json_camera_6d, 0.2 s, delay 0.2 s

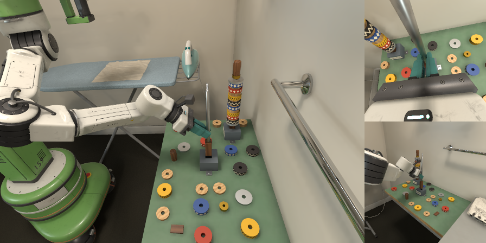R 84 38 698, 82 47 32, -6 62 -78, 11. Base. Camera 640, -9 -78 -62
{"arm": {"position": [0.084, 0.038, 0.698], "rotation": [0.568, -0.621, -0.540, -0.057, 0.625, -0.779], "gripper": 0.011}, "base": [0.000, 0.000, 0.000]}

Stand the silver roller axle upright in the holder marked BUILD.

{"arm": {"position": [0.085, 0.067, 0.722], "rotation": [0.568, -0.620, -0.541, -0.057, 0.626, -0.778], "gripper": 0.000}, "base": [0.000, 0.000, 0.000]}
